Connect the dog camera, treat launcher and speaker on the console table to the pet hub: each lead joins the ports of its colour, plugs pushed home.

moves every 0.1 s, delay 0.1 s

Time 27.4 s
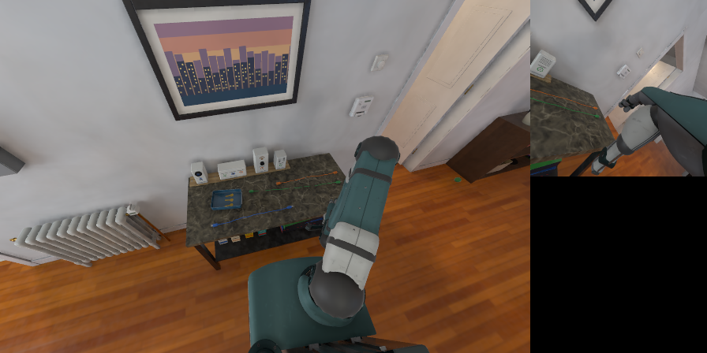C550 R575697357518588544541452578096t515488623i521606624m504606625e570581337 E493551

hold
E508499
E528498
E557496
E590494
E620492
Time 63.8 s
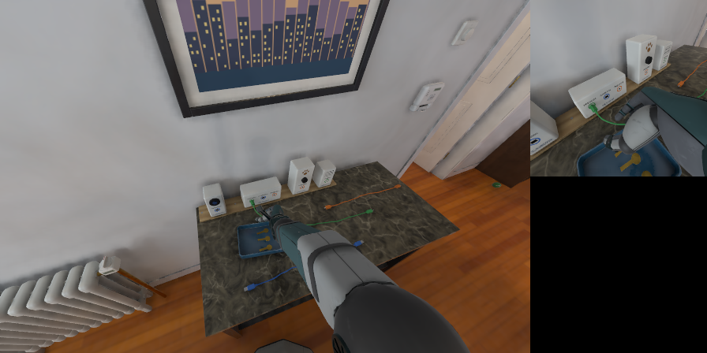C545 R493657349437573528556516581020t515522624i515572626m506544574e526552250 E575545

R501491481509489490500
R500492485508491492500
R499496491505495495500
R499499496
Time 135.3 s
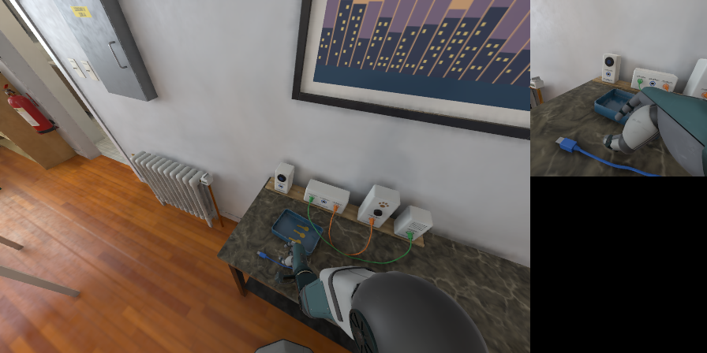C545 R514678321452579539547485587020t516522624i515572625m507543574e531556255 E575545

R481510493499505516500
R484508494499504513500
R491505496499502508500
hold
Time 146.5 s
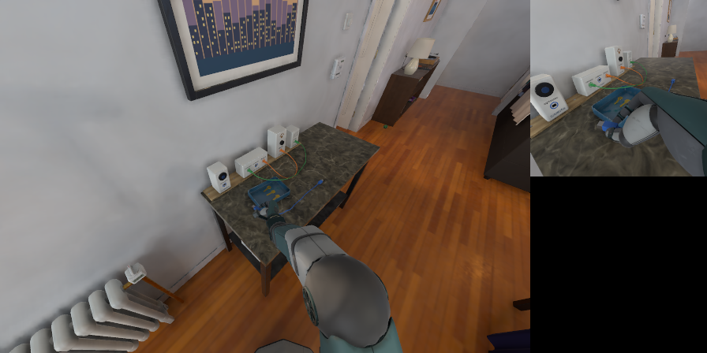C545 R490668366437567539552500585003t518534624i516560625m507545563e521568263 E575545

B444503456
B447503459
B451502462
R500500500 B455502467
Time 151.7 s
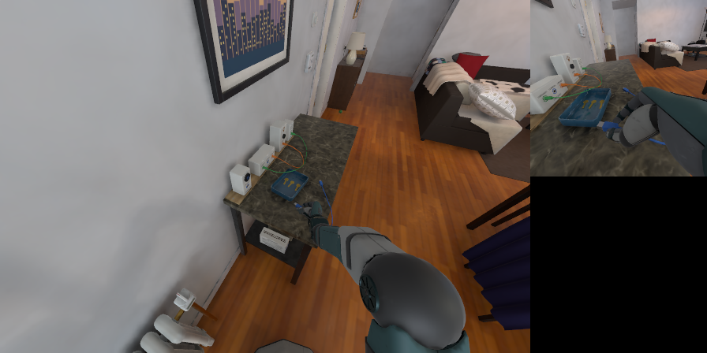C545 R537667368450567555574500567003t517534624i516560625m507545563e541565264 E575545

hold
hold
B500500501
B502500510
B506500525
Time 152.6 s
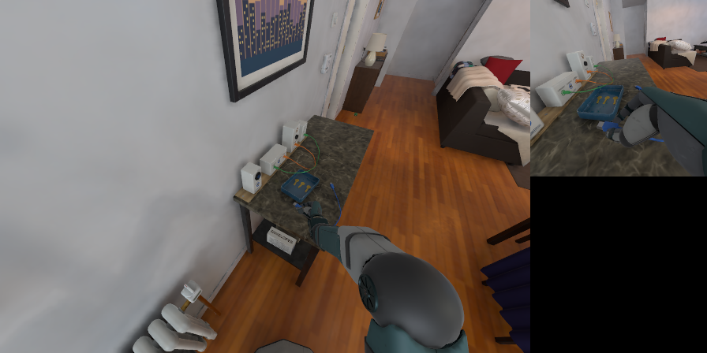C545 R537668368450567555574500568003t517534624i516560625m507545563e541566264 E575545

B517501571
R500500499 B515501565
B512501551
R500499500 B508501533
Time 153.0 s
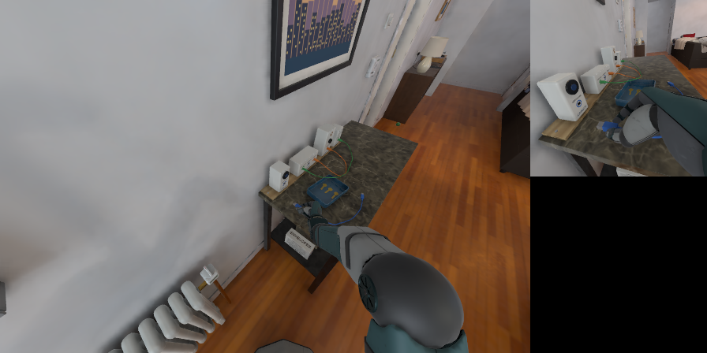C545 R537668368450567555574500568003t517534624i516560625m507545563e540566264 E575545

hold
R502499500
R501500499
hold
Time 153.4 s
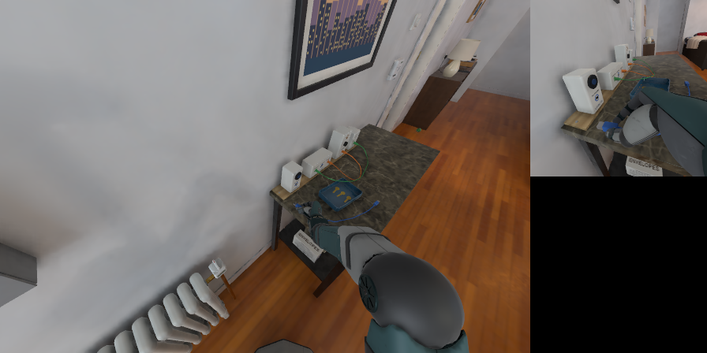C545 R537667368450567555574500568003t517534624i516560625m507545563e541566264 E575545

hold
hold
hold
R507502511500501500500
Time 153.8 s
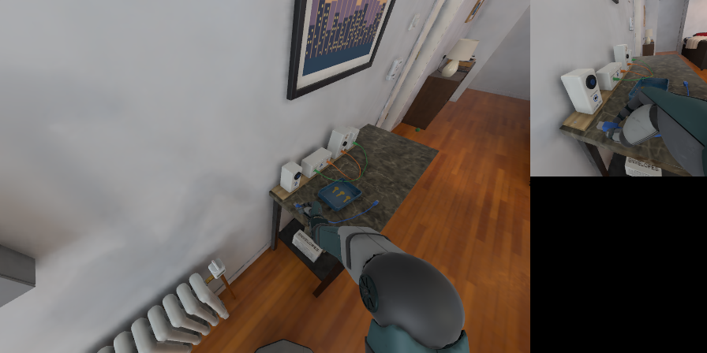C545 R537668368450567555574500567003t517534624i516560625m507545563e541566264 E575545

R515505524500502500500t501511497i502488496
R522508534500503500500t501512496i502487495
R525508538500504500500t501515495i503484494
R526508540500504500500t501518494i503482493
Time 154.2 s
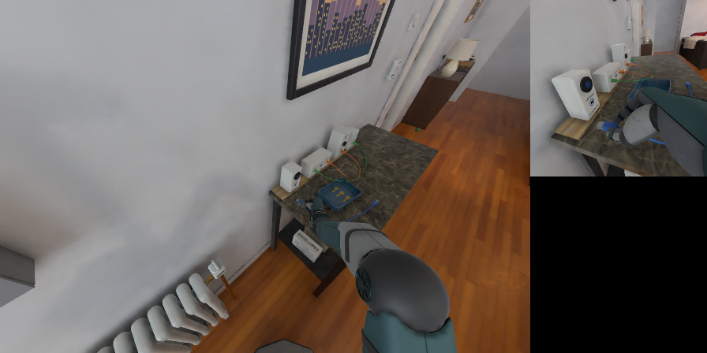C545 R542670377451567556575500566003t517534624i516559625m507545563e543571268 E575545

R525508540500503500500t502521492i504480491
R518510537501502500500t502524491i504477490
R508511533t502526489i504474488
R498509526501499500500t503527488i502473487
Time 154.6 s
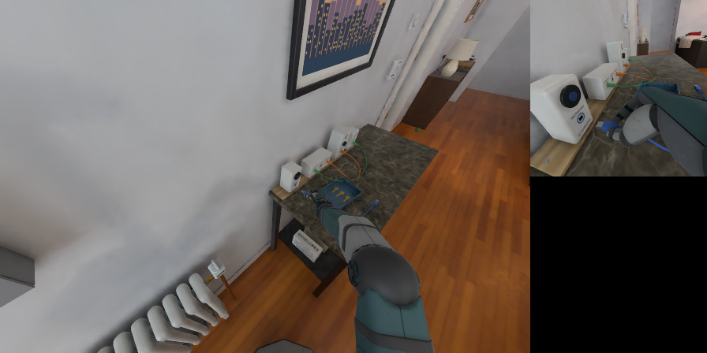C545 R550673393453567557578501563002t517535624i519558625m507545563e546585275 E575545

R492505519
R493501510
Rt503520492i503479491
R500499500500500500500t502513496i502487495m500501499
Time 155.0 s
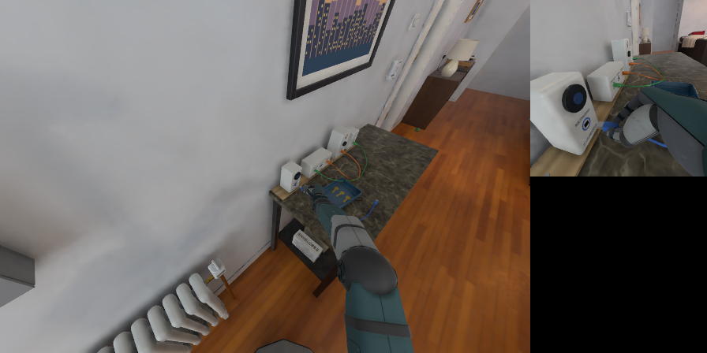C545 R548676402452567557577501564001t517535624i516559625m507545563e546595278 E575545

Rt501511497i502488496
Rt501512496
R501500500m500499501
hold
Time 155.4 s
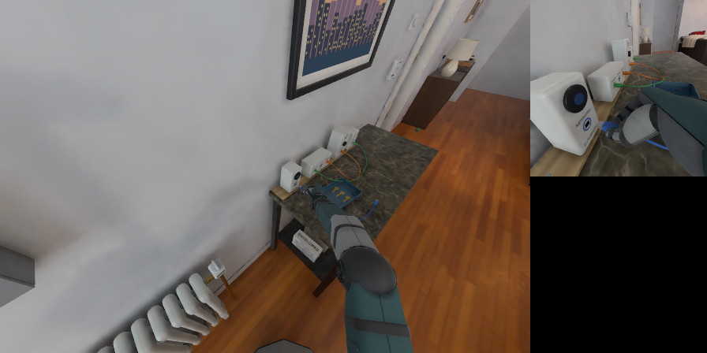C545 R548676402452567557577501564003t517534624i516559625m507546562e546595278 E575545

hold
hold
R494499505499499499500
R489499510499498499500
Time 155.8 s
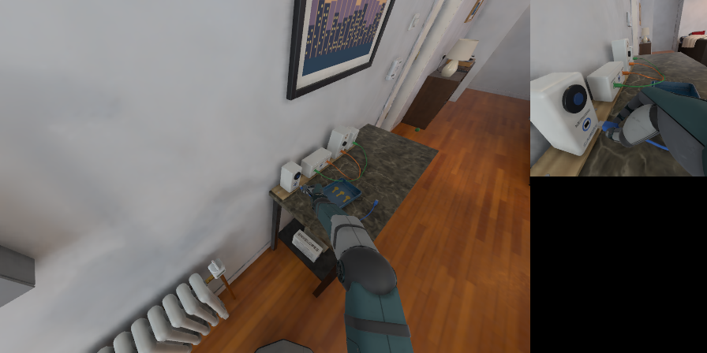C545 R548676402452567557577501564002t517534624i516559625m507545563e546595278 E575545

R489500511499498499500
R493500508
R495499506500499500500
R495499505
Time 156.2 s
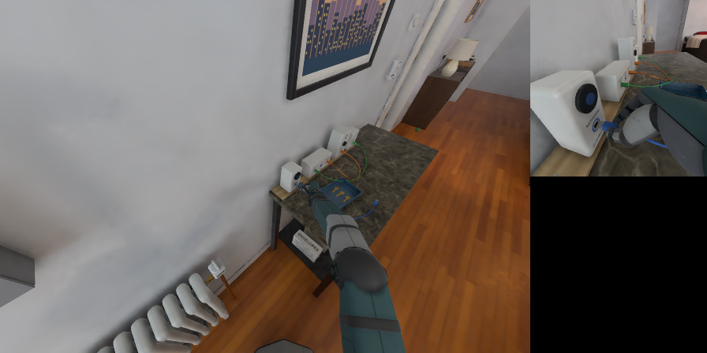C545 R544676406451568555575501566002t517534624i516559625m507545563e544599279 E575545

hold
Rt501515495i503485494
R498500502t502518494i503482493
Rt503521492i504480491
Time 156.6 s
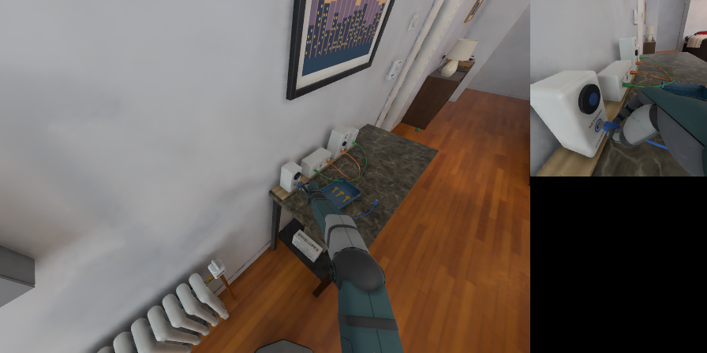C545 R543676407451568554575501566002t515534624i516559625m507545563e544601280 E575545

R498500501t504524491i504477490
Rt505526489i504475488
Rt506527488i502474487
R498499501
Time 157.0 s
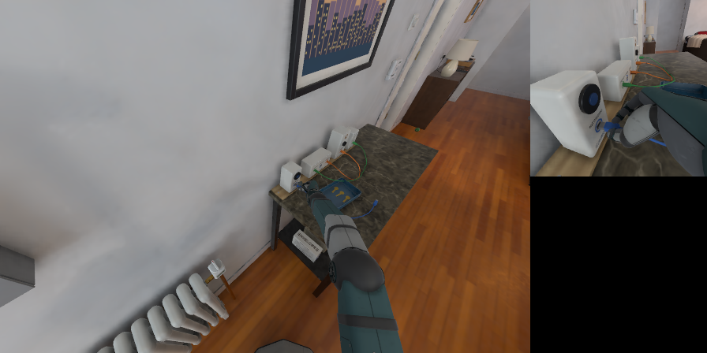C545 R543676407451568554575501566002t514535624i517558625m507545563e544601280 E575545

Rt507528488
hold
R500500501t507530487i506473487
R499500501t507531486i506472486
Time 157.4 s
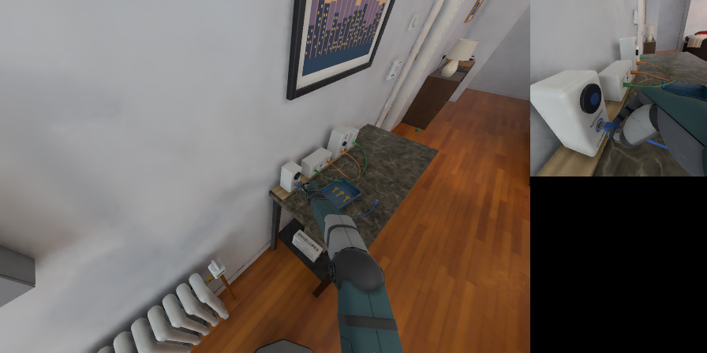C545 R543676407451568554575501566002t515534624i516558625m507545563e543601280 E575545

R496500501t507531485
R494500502500499500500i506472485
R493499504
R492500506
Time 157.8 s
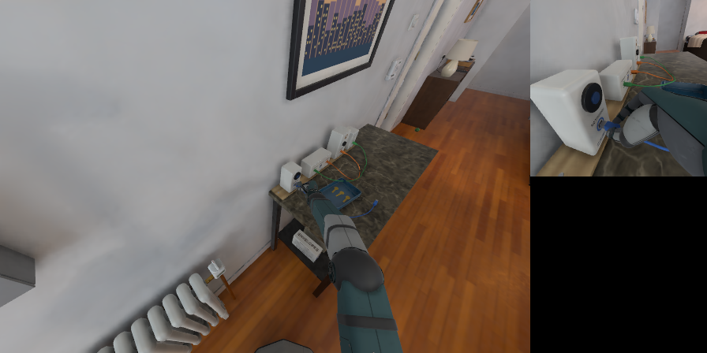C545 R542676407451568554574501567002t516535624i516558624m507545563e543601280 E575545

R489500508501499500500
R489501509t502531486
R492501507500499500500
R491501506
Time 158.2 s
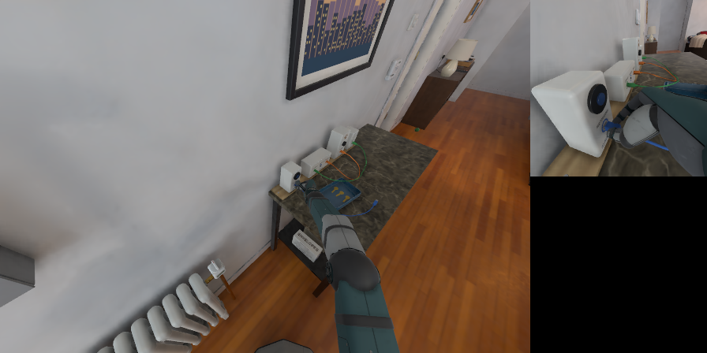C545 R540676409450568554574501567001t515535624i516558624m507545563e542602281 E575545

R492502506
R493501503
hold
hold
R496501501t507529486
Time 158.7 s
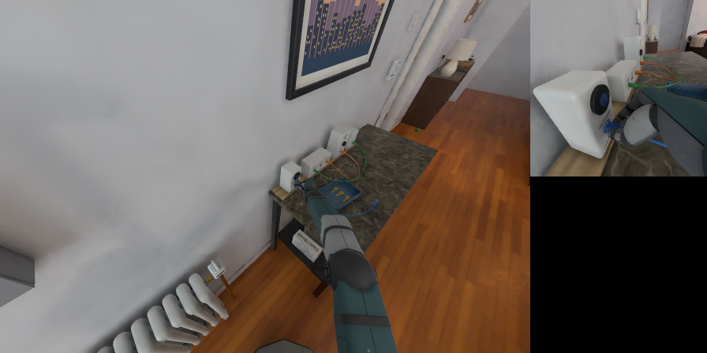C545 R540676409450568554574501567001t513536623i516559625m507545563e542604281 E575545

R498501500
R499500499
R500500498500500500500
R501500498
